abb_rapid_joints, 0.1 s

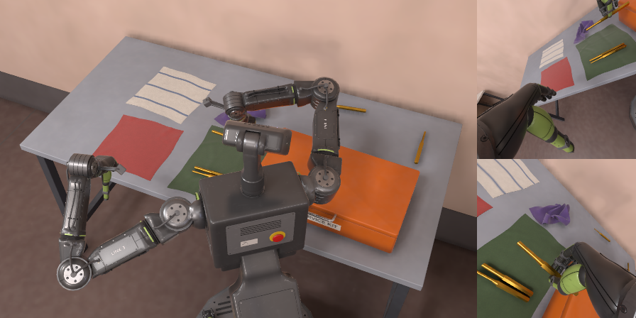R joints 108 22 -95 108 87 -98 118, 425 -49 160, -21 13 -97, 80 -55 -24, 11, tips 15 35 124, 20 61 125, 4 59 125, -12 57 122, -27 58 109. L joints 121 111 -80 129 106 -89 2, 271 402 231, 0 0 -100, -94 35 0, 96, tips 15 12 123, 21 -106 124, 4 -106 125, -13 -107 122, -28 -104 102. Torso joints 338. Base. Camera -917 248 1562, 66 -15 -74, -24 -97 -2
T_ROB_R: MoveAbsJ [108.1,22.3,-95.2,108.4,86.5,-97.9,118.2], vmax, fine, tool0;
T_ROB_R: g_MoveTo 10.6;
T_ROB_R: Set_thumb [15.4,34.8,123.8];
T_ROB_R: Set_index [20.3,61.3,124.8];
T_ROB_R: Set_middle [3.9,59.4,125.0];
T_ROB_R: Set_ring [-12.3,56.7,121.6];
T_ROB_R: Set_little [-27.2,58.2,108.9];
T_ROB_L: MoveAbsJ [120.5,111.1,-80.3,128.9,106.1,-89.5,1.6], vmax, fine, tool0;
T_ROB_L: g_MoveTo 96.0;
T_ROB_L: Set_thumb [15.1,12.0,123.1];
T_ROB_L: Set_index [21.1,-105.7,124.2];
T_ROB_L: Set_middle [3.9,-106.2,125.3];
T_ROB_L: Set_ring [-12.6,-106.9,121.5];
T_ROB_L: Set_little [-28.1,-104.4,102.2];
Set_torso [337.8];
Set_base [0.0,0.0,0.0];

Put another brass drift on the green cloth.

T_ROB_R: MoveAbsJ [106.1,17.9,-94.9,105.0,86.1,-96.7,118.7], vmax, fine, tool0;
T_ROB_R: g_MoveTo 0.0;
T_ROB_R: Set_thumb [13.5,52.7,116.9];
T_ROB_R: Set_index [20.3,51.5,121.3];
T_ROB_R: Set_middle [4.3,52.8,122.1];
T_ROB_R: Set_ring [-12.3,54.5,120.3];
T_ROB_R: Set_little [-27.1,58.2,108.9];
T_ROB_L: MoveAbsJ [120.6,111.0,-80.3,129.0,106.1,-89.4,1.7], vmax, fine, tool0;
Set_base [0.1,0.2,0.0];
